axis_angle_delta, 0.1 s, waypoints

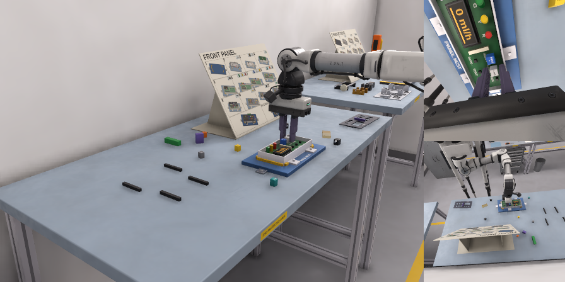R 562 359 47, 0 0 -100, 100 -3 0, 20. Base. Camera 96 1350 416, 57 -75 -34, -80 -60 0

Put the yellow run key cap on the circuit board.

position: 0.0 0.0 1.5; rotation: 0.82 -0.57 -0.06 0.3
base: 0.0 -0.1 0.0
